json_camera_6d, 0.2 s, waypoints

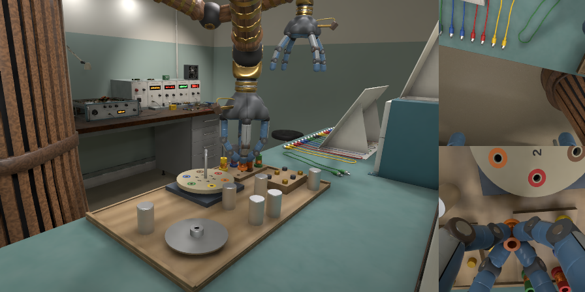R 67 28 823, -2 97 26, 0 -26 97, 13, tips 0 -16 178, 16 -1 178, 1 17 178, -16 1 178. L 303 -302 1109, -3 96 26, 31 26 -91, 195, tips 0 110 179, 110 0 179, 0 -110 179, -110 0 179. Camera 330, 3 -96 -26
{"right": {"position": [0.067, 0.028, 0.823], "rotation": [-1.000, -0.021, -0.010, -0.004, -0.260, 0.966], "gripper": 0.013, "thumb": [0.000, -0.016, 0.178], "index": [0.016, -0.001, 0.178], "middle": [0.001, 0.017, 0.178], "ring": [-0.016, 0.001, 0.178]}, "left": {"position": [0.303, -0.302, 1.109], "rotation": [0.950, -0.055, 0.307, 0.311, 0.259, -0.915], "gripper": 0.195, "thumb": [0.000, 0.110, 0.179], "index": [0.110, 0.000, 0.179], "middle": [0.000, -0.110, 0.179], "ring": [-0.110, 0.000, 0.179]}}

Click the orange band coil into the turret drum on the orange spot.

{"right": {"position": [0.060, 0.024, 0.781], "rotation": [-0.992, 0.010, -0.127, -0.126, -0.261, 0.957], "gripper": 0.000, "thumb": [0.000, -0.003, 0.170], "index": [-0.005, 0.000, 0.165], "middle": [0.000, -0.005, 0.166], "ring": [0.005, -0.001, 0.165]}, "left": {"position": [0.303, -0.302, 1.108], "rotation": [0.950, -0.055, 0.307, 0.311, 0.260, -0.914], "gripper": 0.195, "thumb": [0.000, 0.110, 0.179], "index": [0.110, 0.000, 0.179], "middle": [0.000, -0.110, 0.179], "ring": [-0.110, 0.000, 0.179]}}
